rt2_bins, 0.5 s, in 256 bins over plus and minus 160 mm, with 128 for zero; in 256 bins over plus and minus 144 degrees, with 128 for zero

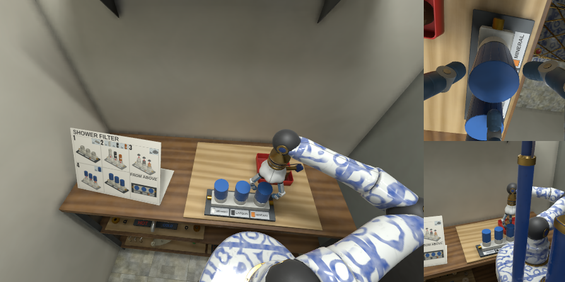R 392 -22 176, -1 1 -100, -93 36 1, 68, tips 0 -42 146, 36 21 147, -36 21 147. Base. Head 4 47. Camera 19 157 817, 68 5 -73, 8 -100 0

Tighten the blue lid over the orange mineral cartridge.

0 128 128 118 128 128 177 151 128 132 128 124 125 128 131 127 128 128 128 128 128 128
